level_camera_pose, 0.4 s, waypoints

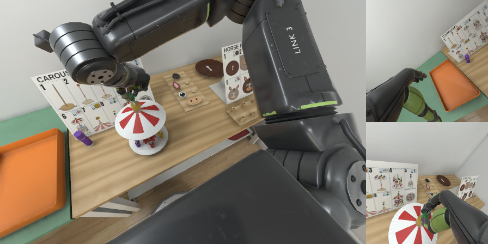R -164 289 313, -22 97 8, 32 -1 95, 9, tips 15 33 124, 24 55 125, 6 59 125, -10 43 56, -22 42 51. L -570 185 -31, 1 100 -1, 48 -1 -88, 96, tips 15 12 123, 21 -106 124, 4 -106 125, -13 -107 122, -28 -104 102. Base. Head -29 54. Camera 581, 0 81 58, 100 0 0
R459572328478597508532499595009t500500500i500500500m500500500r500500500l500500500 L358546242501600499548499412096t500500500i500500500m500500500r500500500l500500500 B500500500 E500500

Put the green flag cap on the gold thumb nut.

R460573328479597507533500595000t502519494i498491496m499489495
